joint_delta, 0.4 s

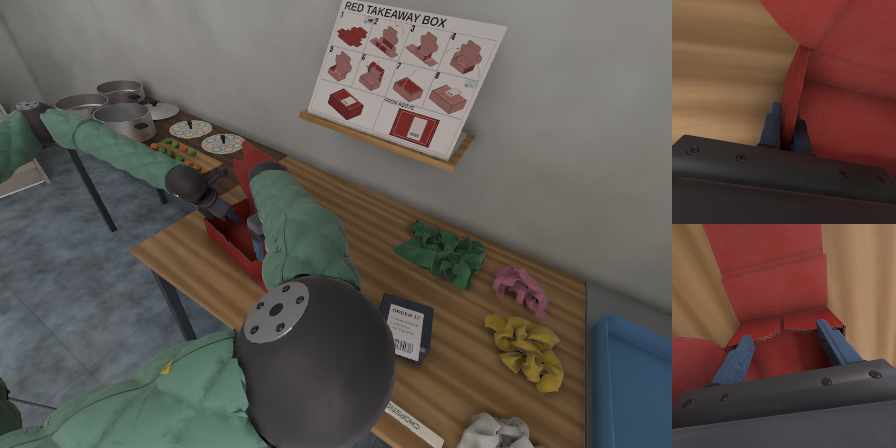R joints 126 32 -126 106 -64 69 -30, 742 -115 880, 0 0 -100, -100 2 0, 78. L joints 98 43 -98 119 62 -77 78, 770 111 829, 54 -2 -84, -4 -100 0, 9. Torso joints 444. Base. Camera 394 -572 1475, 60 45 -66, 66 -75 8

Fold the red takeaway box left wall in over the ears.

R496498496501494495502501 L485498493497486506508518 T498 B500500500
